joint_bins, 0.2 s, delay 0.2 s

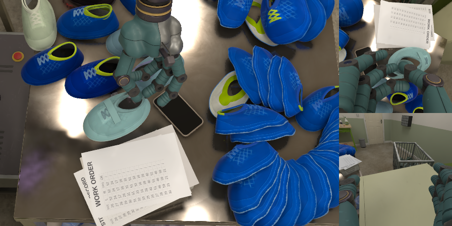R joints 10 39 -10 123 97 59 -83, 691 -46 1172, 49 82 -29, 87 -50 6, 202, tips 0 -119 232, 37 116 235, 0 116 235, -37 116 235. L joints 58 22 -22 122 63 33 -22, 294 681 1003, 42 -7 -90, 34 -91 23, 0, tips 0 22 234, 37 -34 235, 0 -5 228, -37 24 197. Torso joints 242. Camera 933 701 2321, -40 3 -91, -1 100 4

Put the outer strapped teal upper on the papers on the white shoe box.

128 128 128 128 128 128 128 255 128 128 128 128 128 128 128 128 128 128 128 128 121 139 129 109 122 137 151 0 128 128 128 128 128 128 128 128 128 128 128 128 128
